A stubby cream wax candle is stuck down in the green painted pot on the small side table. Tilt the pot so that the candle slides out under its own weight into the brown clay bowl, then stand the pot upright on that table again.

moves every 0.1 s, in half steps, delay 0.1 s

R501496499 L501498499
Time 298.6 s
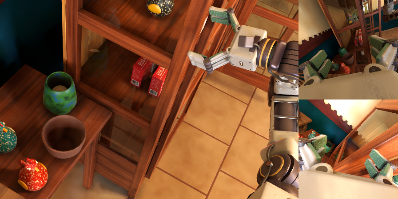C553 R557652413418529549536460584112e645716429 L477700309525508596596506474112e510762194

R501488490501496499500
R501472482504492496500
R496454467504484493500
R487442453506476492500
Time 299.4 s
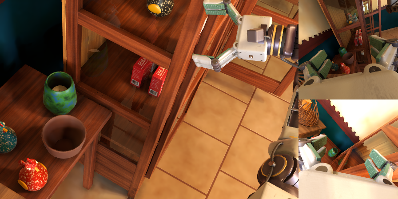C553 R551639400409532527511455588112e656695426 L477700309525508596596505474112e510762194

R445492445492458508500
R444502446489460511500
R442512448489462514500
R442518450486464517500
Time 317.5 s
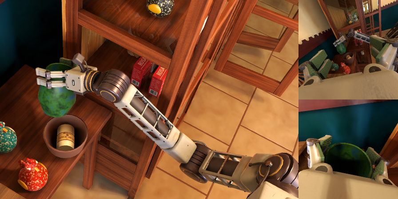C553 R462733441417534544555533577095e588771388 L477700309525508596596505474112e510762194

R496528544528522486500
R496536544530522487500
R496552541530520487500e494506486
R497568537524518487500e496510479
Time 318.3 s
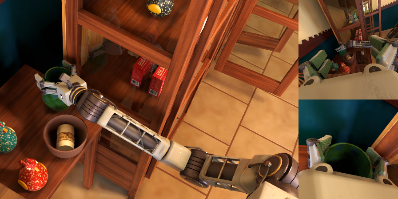C553 R459757454435526571574501568095e588773385 L477700309525508596596505474112e510762194

R503520497
hold
hold
hold
R501506499500500500517
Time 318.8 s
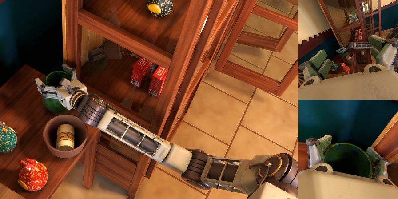C553 R459761454434525571574500568095e590774384 L477700308525508596596505474112e510762194

hold
hold
hold
R508496494499500499500
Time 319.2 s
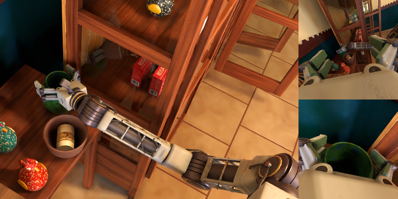C553 R459761454434525571573500568112e590775383 L477700308525507596596505474112e510762194

R518484484497500497500
R531466469496500496500
R544450453492500492500
R552436445487502487500e504504496
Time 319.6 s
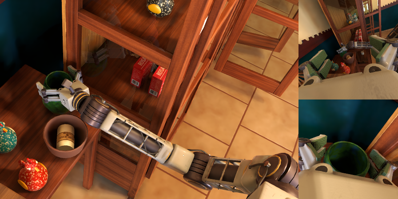C553 R462759451435528570573500568112e592775384 L477700309525508596596505474112e510762194

R557426441480502483500e487498496
R557424441477500480500e472488500
R554424443477500477500e459480504
R545438455479500479500
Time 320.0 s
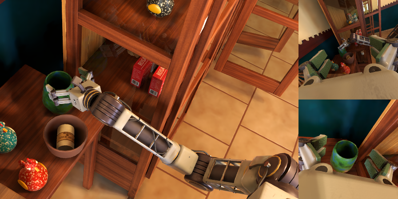C553 R473745439439543566573500568112e592775383 L477700308525507596596505474112e510762194

R533452468484500484500
R520472480490502490500
R510488490
R504494499
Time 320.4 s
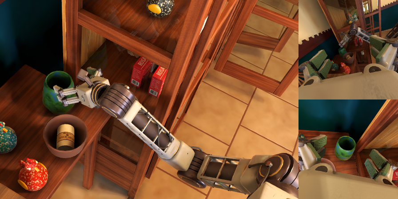C553 R480735431444556561573500568112e585772384 L477700308525507596596505474112e510762194

hold
hold
hold
hold
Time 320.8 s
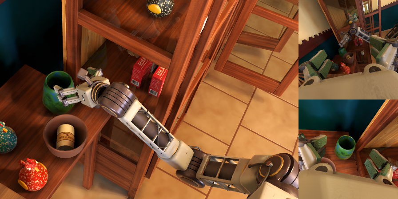C553 R481735431445557561574500568112e585772384 L477700309525507596596505474112e510762194

hold
hold
hold
hold
hold
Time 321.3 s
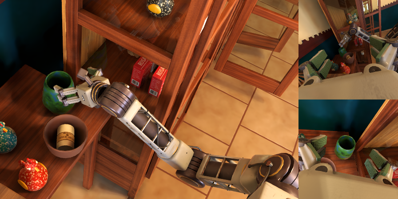C553 R481735431445557561574500567112e585772384 L477700308525507596596505474112e510762194

hold
hold
hold
hold
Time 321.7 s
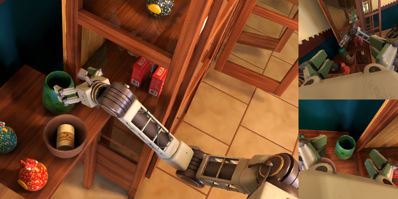C553 R481735431445557561574500567112e585772384 L477700308525507596596505474112e510762194

hold
hold
hold
hold
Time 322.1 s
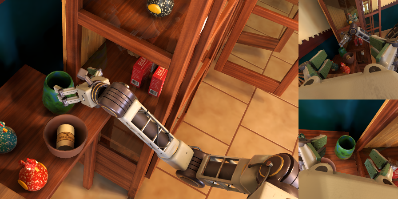C553 R481735431445557561574500567112e585772384 L477700308525507596596505474112e510762194

done
